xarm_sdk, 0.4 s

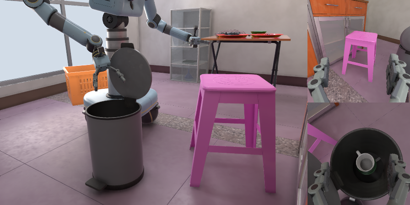R 202 -430 441, 55 -36 -75, -67 -73 -14, 104. L 446 348 572, 49 -87 -7, -87 -50 1, 104. Camera 748 -1281 687, -35 88 -31, 93 37 -2
right.set_servo_cartesian([202.4, -430.1, 441.0, -169.7, -40.1, -49.4])
right.set_gripper_position(850)
left.set_servo_cartesian([446.4, 347.9, 572.1, 171.2, -85.8, -51.5])
left.set_gripper_position(850)

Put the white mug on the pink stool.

right.set_servo_cartesian([196.9, -431.0, 382.4, -179.7, -30.5, -37.8])
left.set_servo_cartesian([446.4, 347.8, 572.1, 171.1, -85.9, -51.4])
